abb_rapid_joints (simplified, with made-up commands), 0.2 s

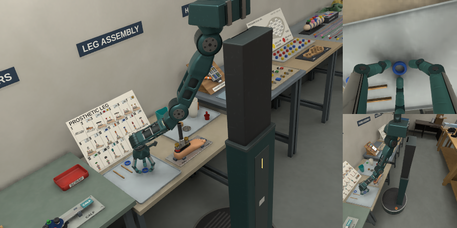R joints -48 22 43 -43 -70 -74, 393 239 23, 0 0 -100, -76 65 0, 47, tips 0 -32 152, 27 16 152, -28 16 152. Torso joints 804. Base. Camera -761 992 1119, 65 -57 -50, -71 -69 -14
MoveAbsJ [-47.7,22.5,42.5,-43.1,-70.3,-74.4], v10, fine, tool0;
g_MoveTo 46.6;
Set_thumb [0.0,-31.6,152.2];
Set_index [27.2,15.7,152.1];
Set_middle [-27.5,15.9,152.1];
Set_torso [803.7];
Set_base [0.0,0.0,0.0];

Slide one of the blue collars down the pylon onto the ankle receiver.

MoveAbsJ [-47.8,23.0,40.7,-43.5,-69.3,-73.3], v40, fine, tool0;
g_MoveTo 46.7;
Set_thumb [0.0,-31.7,152.2];
Set_index [27.3,15.9,152.0];
Set_middle [-28.1,16.3,151.9];
